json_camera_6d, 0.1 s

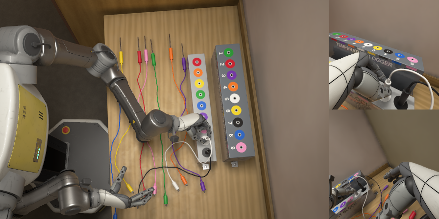R -96 247 1225, 56 -52 65, 76 63 -16, 104, tips 9 -10 133, 25 112 135, 7 113 135, -11 113 131. L 156 107 1344, 52 64 57, -71 69 -13, 5, tips 16 -36 135, 18 -65 136, 7 -49 67, -11 -47 60. Base. Camera 1460, -1 -24 -97
{"right": {"position": [-0.096, 0.247, 1.225], "rotation": [0.321, -0.583, -0.746, 0.763, 0.626, -0.161], "gripper": 0.104, "thumb": [0.009, -0.010, 0.133], "index": [0.025, 0.112, 0.135], "middle": [0.007, 0.113, 0.135], "ring": [-0.011, 0.113, 0.131]}, "left": {"position": [0.156, 0.107, 1.344], "rotation": [0.477, 0.342, -0.810, -0.712, 0.690, -0.128], "gripper": 0.005, "thumb": [0.016, -0.036, 0.135], "index": [0.018, -0.065, 0.136], "middle": [0.007, -0.049, 0.067], "ring": [-0.011, -0.047, 0.060]}, "base": [0.000, 0.000, 0.000]}

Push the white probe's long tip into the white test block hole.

{"right": {"position": [-0.097, 0.247, 1.225], "rotation": [0.322, -0.583, -0.746, 0.763, 0.626, -0.161], "gripper": 0.104, "thumb": [0.009, -0.010, 0.133], "index": [0.025, 0.112, 0.135], "middle": [0.007, 0.113, 0.135], "ring": [-0.011, 0.113, 0.131]}, "left": {"position": [0.154, 0.104, 1.341], "rotation": [0.476, 0.343, -0.810, -0.712, 0.690, -0.127], "gripper": 0.006, "thumb": [0.016, -0.035, 0.134], "index": [0.017, -0.068, 0.134], "middle": [0.007, -0.049, 0.067], "ring": [-0.011, -0.046, 0.060]}, "base": [0.000, 0.000, 0.000]}
